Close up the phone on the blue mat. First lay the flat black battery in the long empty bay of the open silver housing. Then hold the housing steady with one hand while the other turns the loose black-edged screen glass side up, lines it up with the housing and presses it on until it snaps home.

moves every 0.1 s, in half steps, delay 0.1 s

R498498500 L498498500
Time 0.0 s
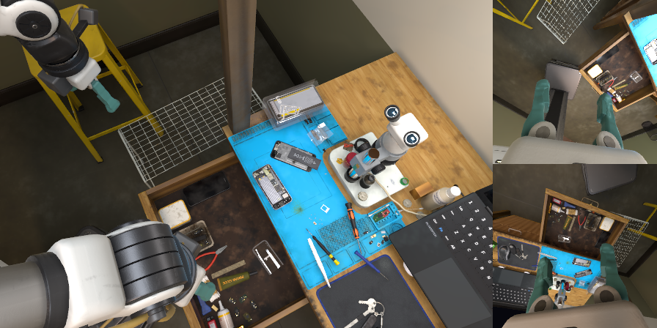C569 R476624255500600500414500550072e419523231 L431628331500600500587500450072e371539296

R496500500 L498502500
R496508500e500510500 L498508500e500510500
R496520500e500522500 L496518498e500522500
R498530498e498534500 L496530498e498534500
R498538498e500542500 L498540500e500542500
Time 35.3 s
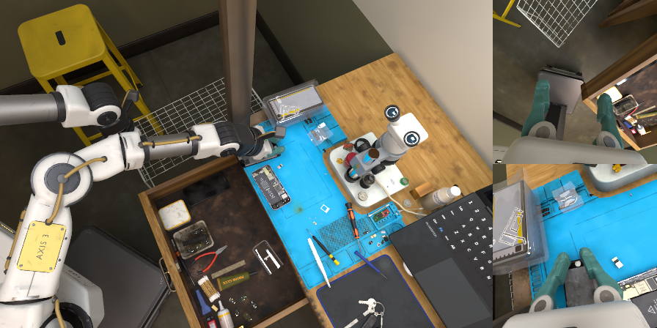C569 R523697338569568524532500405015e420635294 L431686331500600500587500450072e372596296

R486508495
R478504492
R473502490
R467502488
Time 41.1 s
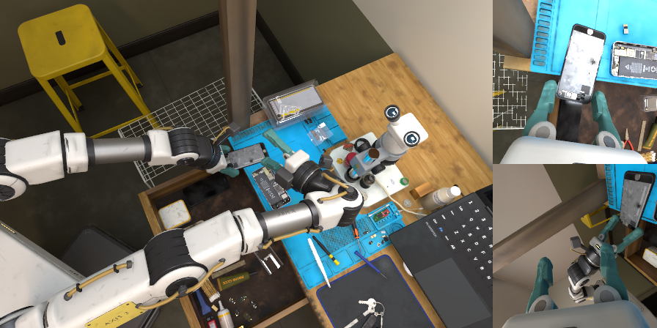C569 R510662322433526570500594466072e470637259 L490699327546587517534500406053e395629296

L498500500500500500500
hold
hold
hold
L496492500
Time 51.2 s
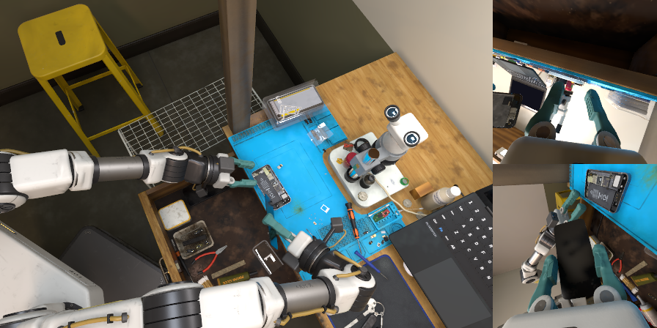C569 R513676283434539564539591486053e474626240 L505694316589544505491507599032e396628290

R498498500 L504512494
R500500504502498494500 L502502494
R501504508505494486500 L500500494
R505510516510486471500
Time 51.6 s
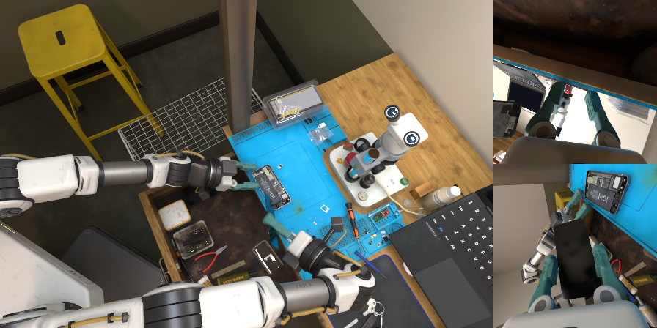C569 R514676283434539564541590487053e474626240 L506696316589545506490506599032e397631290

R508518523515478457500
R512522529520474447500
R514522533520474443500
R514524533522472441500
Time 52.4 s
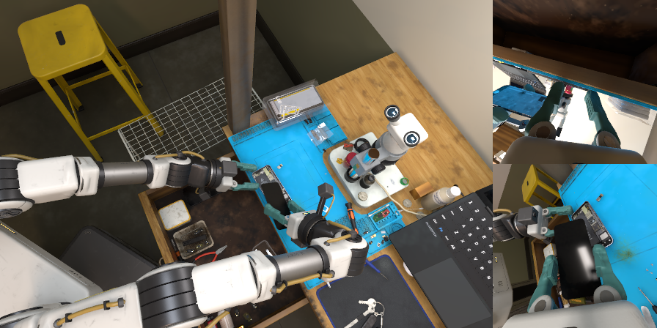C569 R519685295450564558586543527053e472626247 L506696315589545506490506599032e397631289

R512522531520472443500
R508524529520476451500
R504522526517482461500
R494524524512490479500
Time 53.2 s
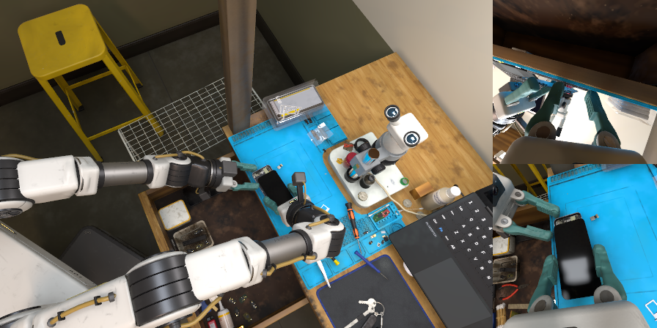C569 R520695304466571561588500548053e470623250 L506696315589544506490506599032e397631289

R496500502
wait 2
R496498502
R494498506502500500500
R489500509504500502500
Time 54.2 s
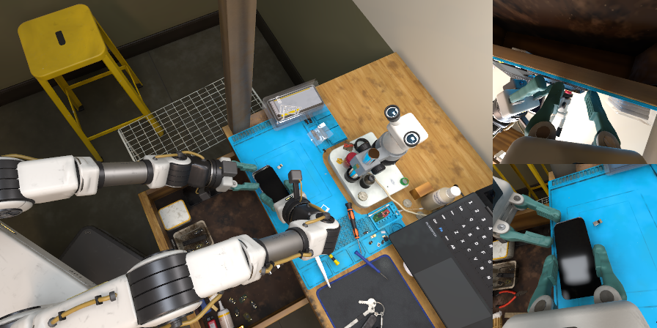C569 R518696307465569563587500549053e470623250 L506696315589544506490506599032e397631289

R494502506502500500500
R496500504502500500500
L498498498
hold
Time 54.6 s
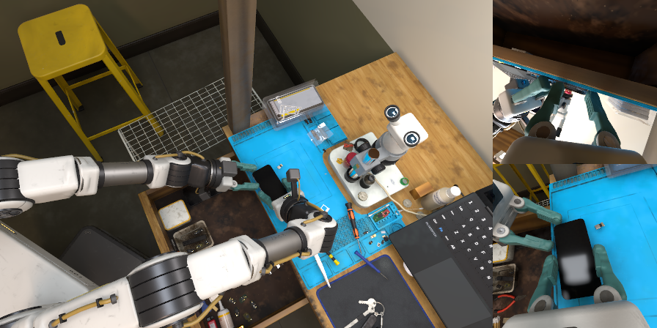C569 R517697309464568565588500548053e470624250 L506696315589545506490506599032e397631289

hold
hold
hold
hold
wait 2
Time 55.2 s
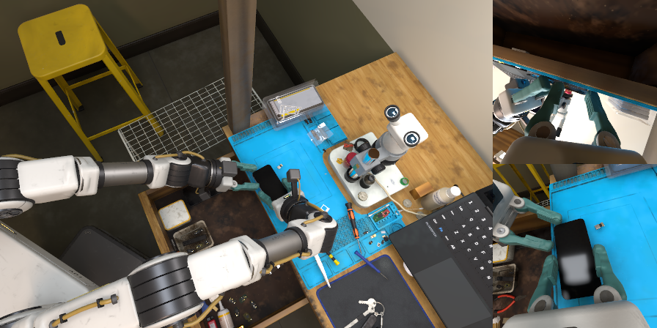C569 R517697309464567565587500548053e470624250 L506696315589545506490506599032e397631289

hold
R496500500
hold
R496502500502500500512
hold
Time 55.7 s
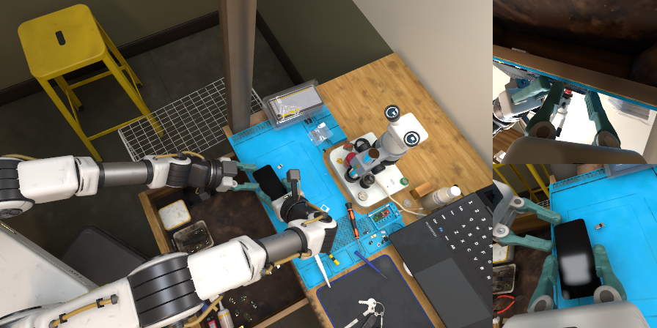C569 R517697309464567565588500548053e470624250 L506696315589545506490506599032e397631289

hold
hold
hold
R496498500
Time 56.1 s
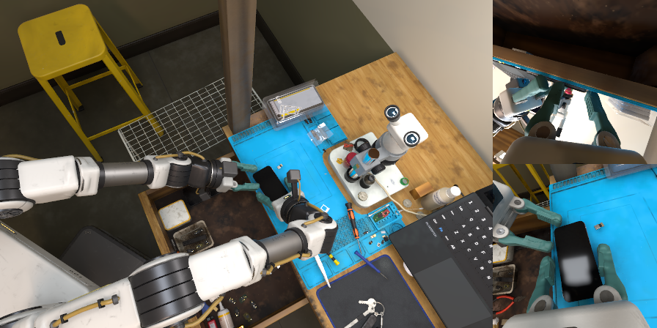C569 R517697309464567565588500548064e471624250 L507696315589545506490506599032e397631289

R496494500
R498484500
R498472500500500500460
R496474504500500500460
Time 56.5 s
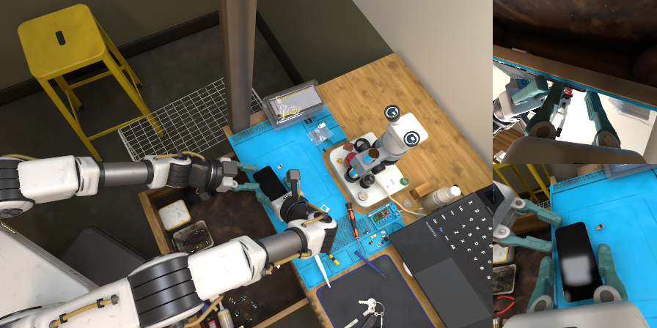C569 R517696309464567565587500548065e470624250 L506696315589545506490506599032e397631289

R493480508500500500460
R493490510
R495494508500498500464
R498496504
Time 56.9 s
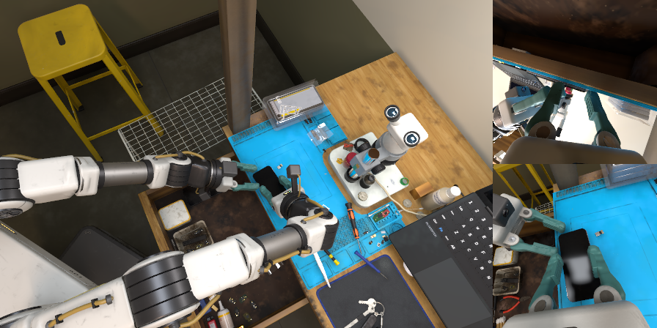C569 R516692310464567565587500548025e469622250 L506696315589545506490506599032e397631289

hold
hold
hold
hold
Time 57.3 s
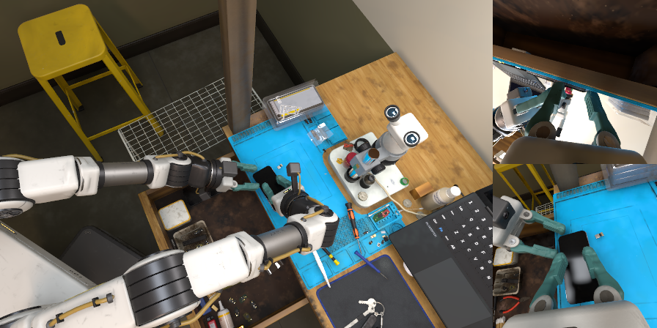C569 R516692311463567565587500549017e469622250 L506696315589545506490506599032e397631289

hold
R498498498 L498498500
R500500496 L500498498
R500504494 L502498498
R502506494 L502498498
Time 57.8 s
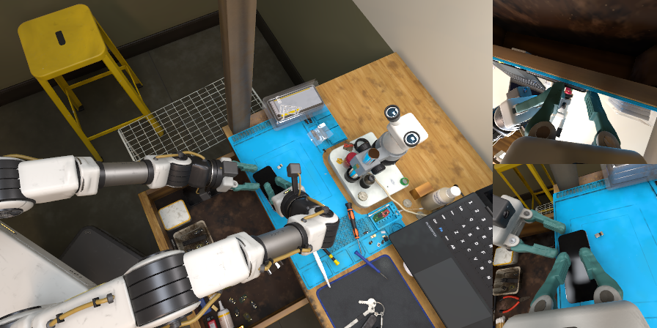C569 R517693310463567565587500549015e470622250 L507696315589544506491506599032e397631289

R500508496
R498508498 L498496498
R498510500 L498496498
R498512500
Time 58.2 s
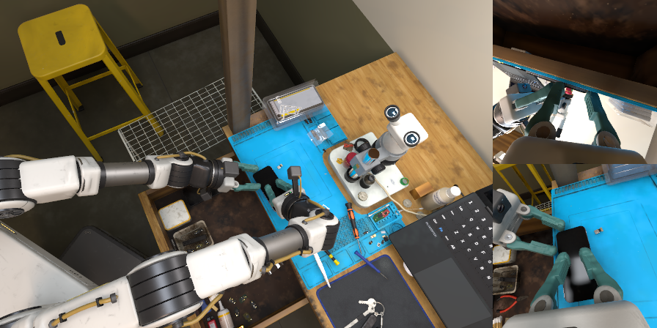C569 R517695310463567565587500549015e470624250 L507696315589545506490506599032e397632290

R498512500 L500498498
R496516500
R496522500 L502500498
R496526500
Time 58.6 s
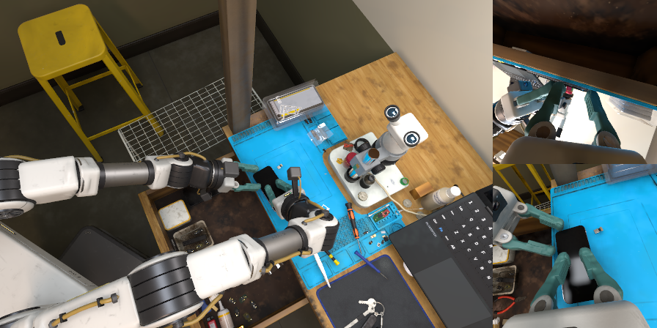C569 R517695310463566565587500549015e471625250 L507696315589544506490506599032e398632290

R496530500
R498532500
hold
hold
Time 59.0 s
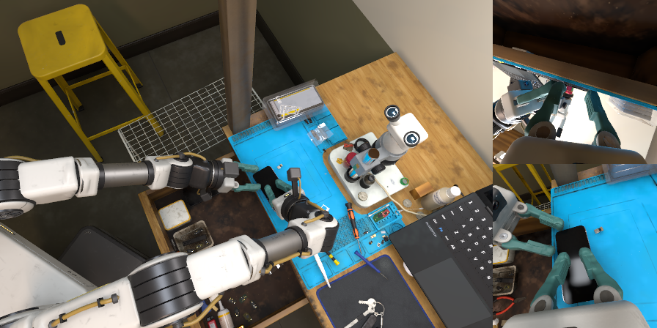C569 R517696310463566566587499549015e471626250 L507696315589544506490506599033e398633290

hold
R498526500 L500500500
R498518500 L496498502
R496504500 L490494501
R496488500498500498500 L482486503
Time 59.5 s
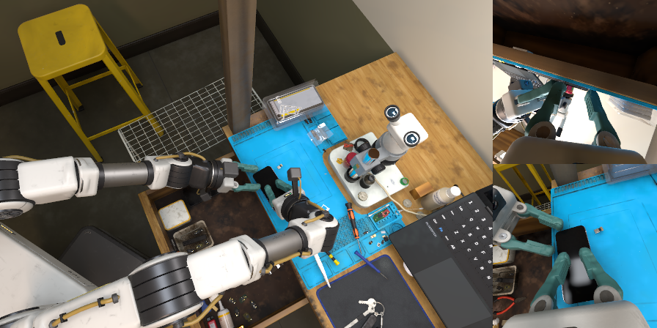C569 R517696310463566566587500549015e471626250 L507696315589544506491506599032e398632290

R494470496500500498500 L472470502
R493452489502500498540 L460454499500500500540
R490438473502500500540 L450438496
R489436459500500500540 L446432494
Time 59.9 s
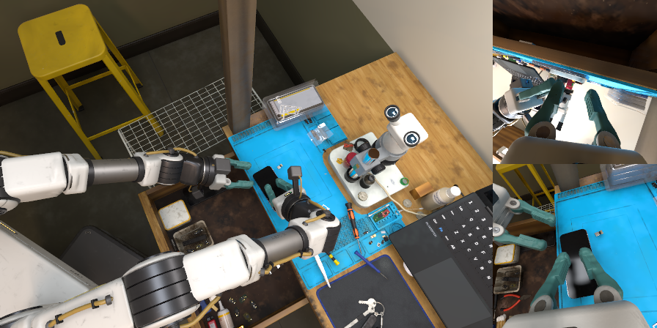C569 R516690308463566566587499549015e469621250 L501690315589544506490506599032e395624288

R488432443500500500540 L444430494
R487430435500500500540 L446432494
R485428431500498500523 L456444495
R487436435 L470464496
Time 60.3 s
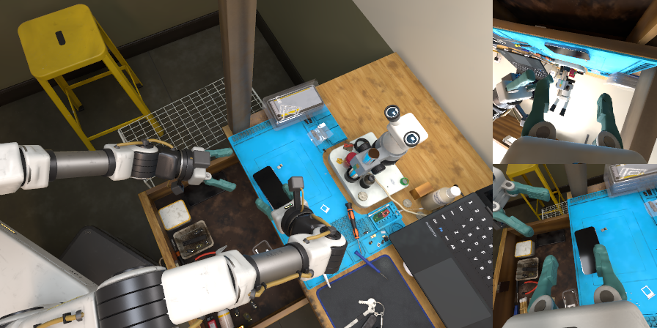C569 R514677298464566566587499549059e465610245 L491677314589544506490506599072e388609285

R490450451 L486482499
R492466467 L494492500
R495482484
hold
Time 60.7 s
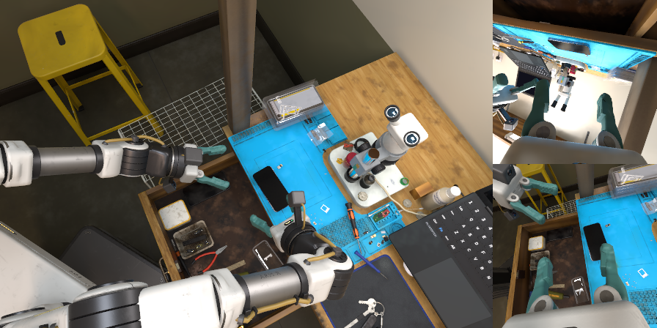C569 R513668289463566566587499549072e460603240 L489673314589545506490506599072e384604285

hold
hold
hold
hold
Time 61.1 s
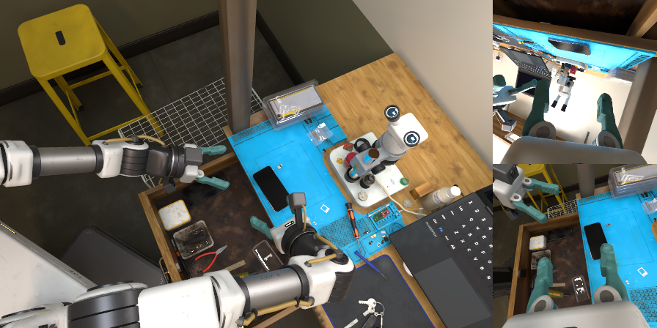C569 R513668288463566566587499550072e460603240 L489673314589545506490506599072e384604285

hold
hold
hold
hold
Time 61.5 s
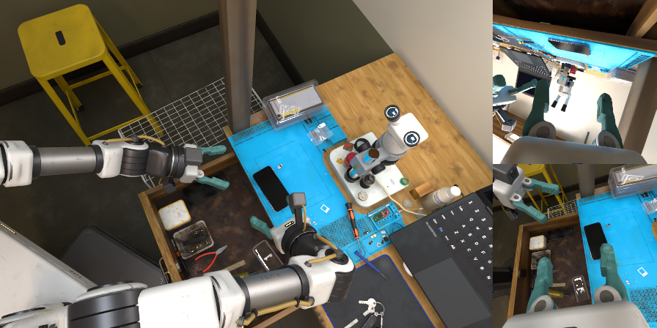C569 R513668288463566566587499550072e460603240 L489674314589545506490506599072e384604285

done
